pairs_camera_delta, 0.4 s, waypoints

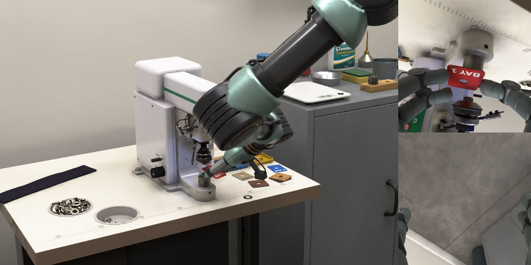R 889 87 1516, 2 96 29, -96 -6 28, 126, tips 0 -75 146, 12 74 147, -12 74 147. L 40 94 1624, -53 45 72, -64 35 -68, 30, tips 0 25 130, 12 -24 131, -12 -20 130. Camera 646, -2 -96 -30

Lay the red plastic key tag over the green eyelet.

R: position x=+0 y=+0 z=+0 rotation rx=+0.1 ry=+0.0 rz=+0.0 | L: position x=-17 y=+1 z=+4 rotation rx=+0.7 ry=-0.4 rz=+1.2 grip=-15 thumb thumb_x=+0 thumb_y=-3 thumb_z=-1 index index_x=+0 index_y=+4 index_z=-1 middle middle_x=+0 middle_y=+1 middle_z=+0
